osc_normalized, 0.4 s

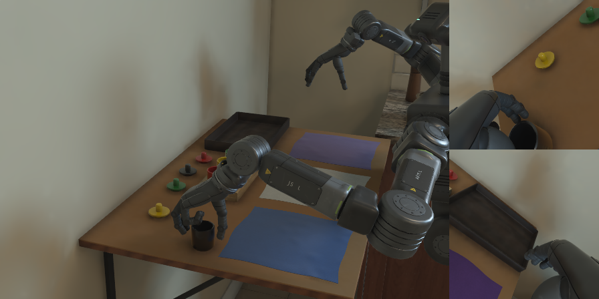R 453 -194 1084, 0 0 -100, 97 22 0, 96, tips 15 -12 123, 21 106 124, 4 106 125, -13 107 122, -28 104 102. L 390 600 939, 0 0 -100, -98 -22 0, 66, tips 15 -6 124, 23 -87 125, 7 -87 125, -10 -40 66, -21 -40 59. Base. Camera -210 1457 1531, 50 -79 -36, -84 -54 1

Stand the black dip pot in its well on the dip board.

[0.000, 0.000, 0.000, 0.000, 0.000, 0.000, -1.00, 0.000, 0.000, 0.000, 0.000, 0.000, 0.000, 0.000, 0.000, 0.000, 0.000, 0.000, 0.000, 0.000, 0.000, 0.000, -0.001, -0.002, -0.002, 0.000, 0.000, 0.000, -0.17, -0.001, -0.032, 0.000, 0.000, 0.032, 0.000, 0.000, 0.032, 0.000, 0.000, 0.000, 0.000, 0.000, 0.000, 0.000, 0.000, 0.000, 0.000]
